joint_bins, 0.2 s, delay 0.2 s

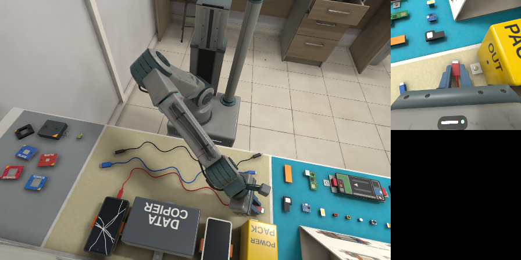R joints 34 41 75 104 -10 39 -50, 529 287 16, 7 64 -77, 99 -11 -1, 17. Torso joints 292. Base. Camera 754 96 700, -56 -7 -82, -21 97 6

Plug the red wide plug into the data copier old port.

131 122 129 130 131 125 134 0 128 128 128 128
